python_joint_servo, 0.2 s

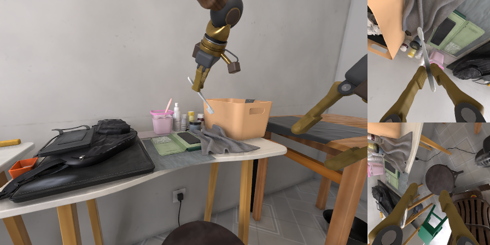R joints 108 44 74 124 73 51 -47, 458 -73 121, 41 42 -81, -57 -57 -59, 50. L joints 129 1 31 64 -69 -65 -47, 660 193 214, 45 45 -77, -89 16 -43, 9. Torso joints 207. Camera 171 37 204, 90 38 -22, 39 -92 -1
right.servo_j([1.881, 0.760, 1.287, 2.163, 1.283, 0.887, -0.813])
right.gripper.move(0.050)
left.servo_j([2.244, 0.018, 0.548, 1.124, -1.210, -1.133, -0.812])
left.gripper.move(0.009)
torso.move(0.207)

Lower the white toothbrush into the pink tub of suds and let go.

right.servo_j([1.882, 0.761, 1.288, 2.164, 1.283, 0.888, -0.813])
left.servo_j([2.266, 0.019, 0.470, 1.181, -1.340, -1.097, -0.879])
left.gripper.move(0.000)
